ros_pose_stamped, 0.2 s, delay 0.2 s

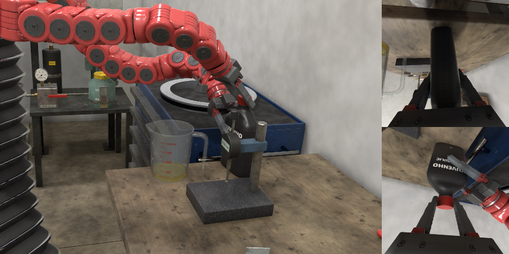R 771 182 214, 33 61 -73, -88 47 0, 39. L 765 183 98, 66 -47 -59, 58 82 -1, 55. Camera 1134 -922 573, -40 84 -36, 89 45 7
right_pose: {position: {x: 0.7711, y: 0.1823, z: 0.2136}, orientation: {x: -0.478, y: 0.797, z: 0.189, w: 0.318}}
right_gripper: {position: 0.0386}
left_pose: {position: {x: 0.7655, y: 0.1833, z: 0.0985}, orientation: {x: 0.269, y: 0.849, z: -0.141, w: 0.432}}
left_gripper: {position: 0.0553}

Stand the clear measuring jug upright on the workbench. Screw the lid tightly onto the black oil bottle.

right_pose: {position: {x: 0.7706, y: 0.1801, z: 0.2121}, orientation: {x: -0.287, y: 0.883, z: 0.112, w: 0.353}}
right_gripper: {position: 0.0000}
left_pose: {position: {x: 0.7651, y: 0.1828, z: 0.0981}, orientation: {x: 0.271, y: 0.849, z: -0.139, w: 0.432}}
left_gripper: {position: 0.0455}
